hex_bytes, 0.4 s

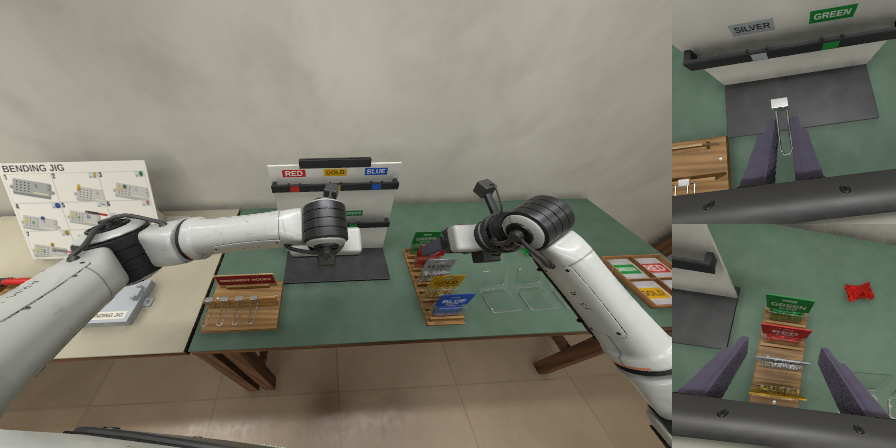R 278 445 358, -2 86 50, 100 0 5, 93. L -24 453 345, -3 89 46, 100 1 5, 17. Base. Head 7 45. Camera 1357, 0 70 71, 100 0 0

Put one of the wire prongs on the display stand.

800800800800800800460A69B2981A8007EE7F4E84800800800800800
